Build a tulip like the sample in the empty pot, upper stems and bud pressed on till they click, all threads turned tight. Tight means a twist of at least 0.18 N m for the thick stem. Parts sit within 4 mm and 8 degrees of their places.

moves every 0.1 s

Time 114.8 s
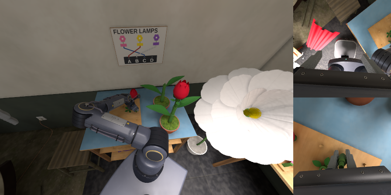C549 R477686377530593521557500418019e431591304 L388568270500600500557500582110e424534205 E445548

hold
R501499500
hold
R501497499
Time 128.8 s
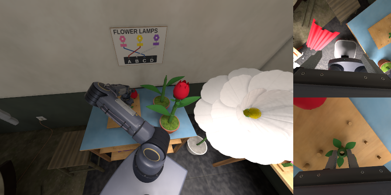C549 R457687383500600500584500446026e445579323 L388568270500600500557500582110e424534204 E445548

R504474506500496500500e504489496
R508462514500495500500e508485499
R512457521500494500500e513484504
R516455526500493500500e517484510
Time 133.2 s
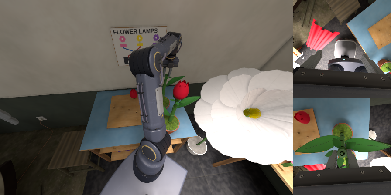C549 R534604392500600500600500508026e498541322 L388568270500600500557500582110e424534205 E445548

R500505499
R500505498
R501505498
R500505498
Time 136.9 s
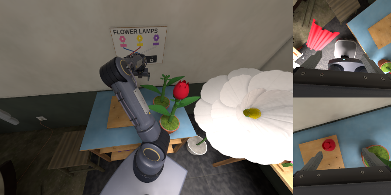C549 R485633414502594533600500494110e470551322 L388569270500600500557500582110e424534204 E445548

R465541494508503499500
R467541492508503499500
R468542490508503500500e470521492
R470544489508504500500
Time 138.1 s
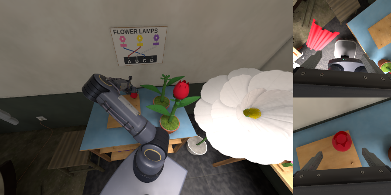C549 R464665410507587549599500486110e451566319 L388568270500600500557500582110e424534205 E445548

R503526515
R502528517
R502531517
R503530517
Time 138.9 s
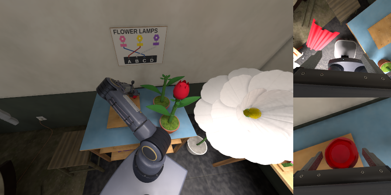C549 R466686421507587549599500486110e452582335 L388568270500600500557500582110e424534204 E445548

R500498499501500501500
R500498499501500501460
R501499499500500500460
R500499499500500500460
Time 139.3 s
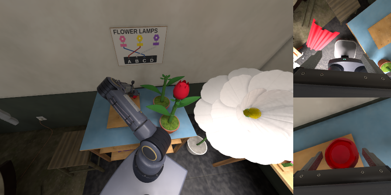C549 R466686422506587550599501486110e453582335 L388568270500600500557500582110e424534204 E445548

hold
R500498499500500500466
R501499499
hold
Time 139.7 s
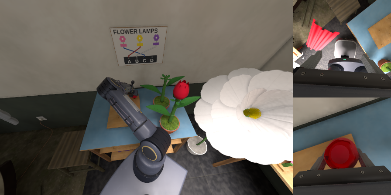C549 R466686421507587549599500486076e453582335 L388568270500600500557500582110e424534204 E445548

hold
R500498499
R500493499
R501487499
R501480499
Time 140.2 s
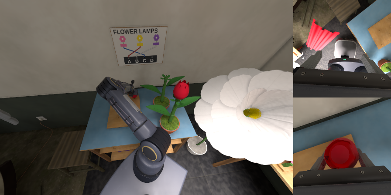C549 R466683421507587549599500486076e453580334 L388568270500600500557500582110e424534204 E445548

R500479499e496492491
R500485499e496496493
hold
hold
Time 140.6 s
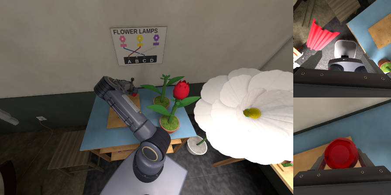C549 R466678421507587549599500486076e452578332 L388568270500600500557500582110e424534204 E445548

hold
R502486499500502500500
R503471498500503500500
R505457497500504500500
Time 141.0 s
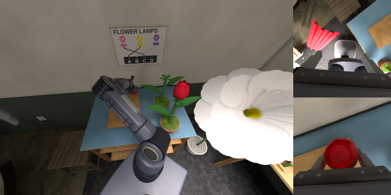C549 R467670421508587549599500483076e452576329 L388568270500600500557500582110e424534204 E445548

R509449495500506500500
R514446494500507500500e497481478
R518445492500507499500
R522447491500507499500
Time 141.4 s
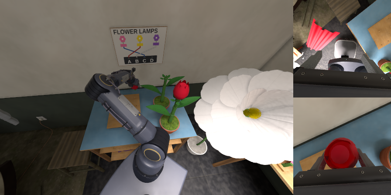C549 R472648419513587548597500474076e451567321 L388569270500600500557500582110e424534204 E445548

R524448490500507500500
R527449488500507500500
R529451487500507500500
R532453486500507500500e509483485
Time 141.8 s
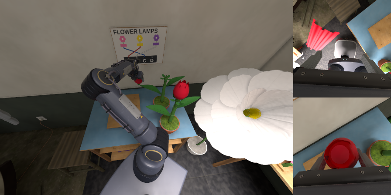C549 R483628414517587547594501465076e456557314 L388569270500600500557500582110e424534205 E445548

R534454486500507500500
R535456485500507499500
R537457485500507499500
R538458484500507500500
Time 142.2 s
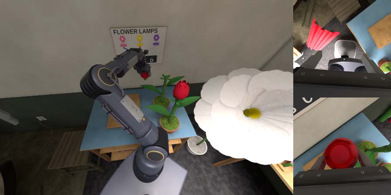C549 R498610408522587545590500456076e461550308 L388569270500600500557500582110e424534205 E445548

R539459483500507500500
R540461483500507500500e512489493
R541463482500507499500e512491495
R542465482500507499500e513491496
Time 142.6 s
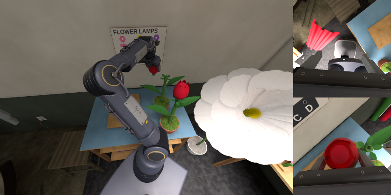C549 R514594401527587542585500447076e467544305 L388568270500600500557500582110e424534205 E445548

R544466481500507500500e515490497
R543470482500506500500e515491499
R540476483500505500500
R530488487500504499500
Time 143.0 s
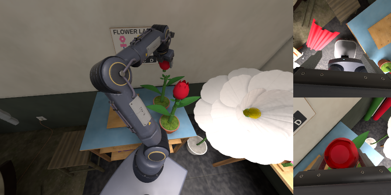C549 R531583394530587540580500440076e474540304 L388569270500600500557500582110e424534205 E445548

R518498491500503500500
R508502495
hold
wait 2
R500500499
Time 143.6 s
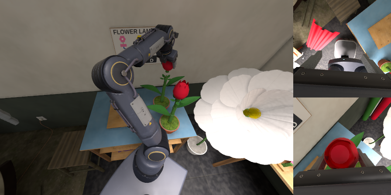C549 R535583393530587539579500439076e475540304 L388569270500600500557500582110e424534205 E445548

R501503499
R501505499
R501505499
R500505499
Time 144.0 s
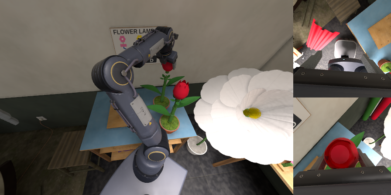C549 R535585393530587540579500439076e475540304 L388569270500600500557500582110e424534205 E445548

R500505498
R500505498
R500505499
R500505499
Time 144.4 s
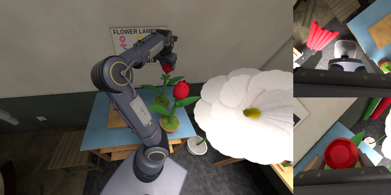C549 R534588393530587540579500439076e474540304 L388569270500600500557500582110e424534205 E445548

R501505499
R501505498
R501505498
R500505499
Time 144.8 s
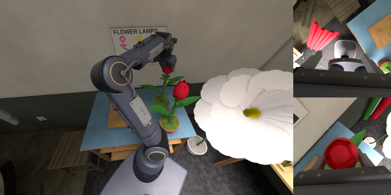C549 R535590393530587540579500439076e474540304 L388569270500600500557500582110e424534205 E445548

R500505499
R501505499
R501505498
R501505498
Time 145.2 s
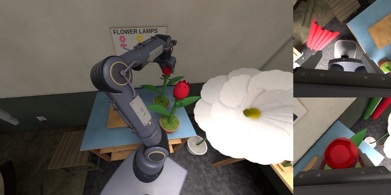C549 R535593393530587539579500439076e474540304 L388569270500600500557500582110e424534205 E445548

R501505499
R501505499
R501505499
R501505499
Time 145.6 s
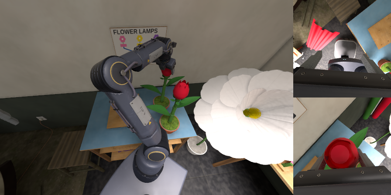C549 R535595393530587540579500439076e474540304 L388569270500600500557500582110e424534205 E445548

R501506498
R501508498500500499500
R501511499
R501513499
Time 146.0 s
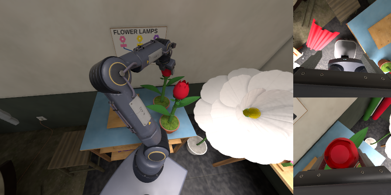C548 R534595393531586541579501439076e473541304 L388569270500600500557500582110e424534205 E445548

R502500500500500500500
R502500500499500501500
hold
hold
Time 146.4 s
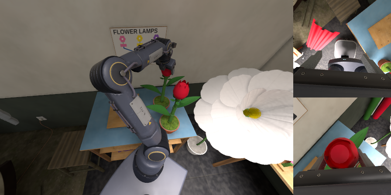C549 R534595393530586541579502439076e474540304 L388569270500600500557500582110e424534205 E445548

R501500499499500499500
hold
R501500499499500499534
hold
